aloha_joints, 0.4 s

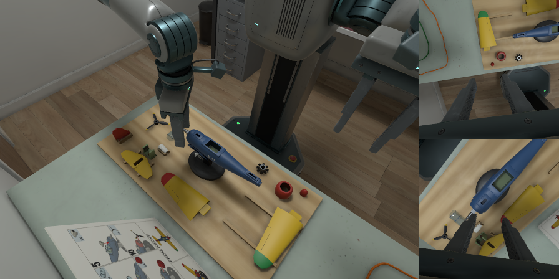R joints 99 11 -96 94 -82 86 -44, 579 37 945, 0 0 -100, 82 57 0, 54. L joints 131 65 -106 119 -65 101 -126, 454 367 1105, 0 0 -100, 0 -100 0, 54. Torso joints 644. Base. Camera 833 349 1427, -47 -40 -79, -67 74 2
[2.282, 1.137, -1.842, 2.080, -1.128, 1.758, -2.196, 0.42, 1.732, 0.200, -1.667, 1.633, -1.423, 1.496, -0.761, 0.42, 0.644, 0.000, 0.000, 0.000]

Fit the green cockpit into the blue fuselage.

[2.283, 1.137, -1.842, 2.079, -1.127, 1.759, -2.197, 0.42, 1.661, 0.331, -1.678, 1.610, -1.490, 1.487, -1.605, 0.42, 0.644, 0.000, 0.000, 0.000]
